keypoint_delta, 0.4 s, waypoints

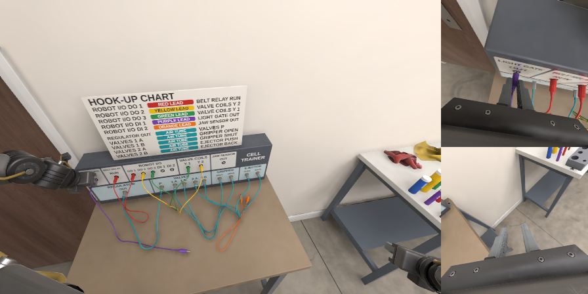R 506 551 200, 29 73 62, 91 0 -42, 30. L -535 590 468, -9 85 52, 98 0 18, 12. Base. Head 16 40. Camera 1626, 0 64 77, 100 0 0

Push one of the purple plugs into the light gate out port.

R500501502500500500500500500 L498500511488501495511500498 B500500499 E499500
